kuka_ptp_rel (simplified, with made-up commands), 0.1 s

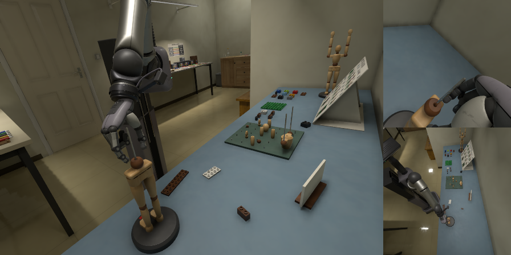R joints 158 24 -69 109 -14 -6 62, 223 -619 954, 25 -5 -97, -34 -94 -4, 24, tips 13 14 104, 13 65 105, 5 36 62, -9 34 55. Torso joints 728. Base. Camera 432 -922 1143, -22 89 -40, 98 19 -12

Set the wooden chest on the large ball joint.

PTP_REL {A1 0.26, A2 -2.51, A3 0.71, A4 2.93, A5 0.17, A6 0.47, A7 -0.10}
GRIP(30.1)
SET_thumb({thumb_x 0.0, thumb_y -1.4, thumb_z 0.0})
SET_index({index_x 0.0, index_y 1.0, index_z 0.0})
